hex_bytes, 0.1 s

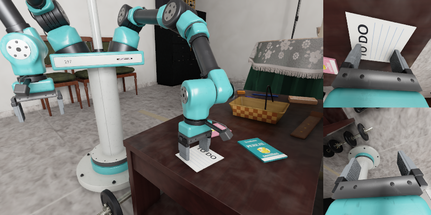R -379 172 489, 0 100 1, -84 0 -54, 94. L 96 310 467, 0 100 0, -85 0 -53, 74. Camera 822, -1 32 95, 100 4 0

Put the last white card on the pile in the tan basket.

7FF8018008008008000087AD8178018008018BB373
